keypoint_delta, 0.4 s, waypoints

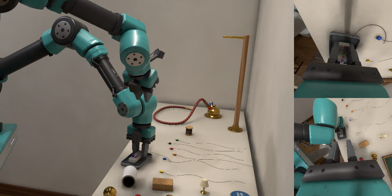R 4 287 1058, 17 82 55, 89 11 -44, 21. L -1 547 1192, -1 100 -2, 91 0 -41, 24. Camera 575, 1 27 96, 100 -5 0

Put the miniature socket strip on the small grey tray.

R500500500 L500511500478499510522499490
